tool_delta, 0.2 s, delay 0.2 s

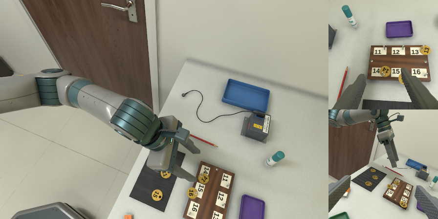R 5 483 -159, 5 30 95, 99 -13 -1, 128. L 83 572 182, 56 82 -10, -21 3 -98, 70. Camera 713, 0 84 54, 100 0 0

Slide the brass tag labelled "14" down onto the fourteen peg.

done
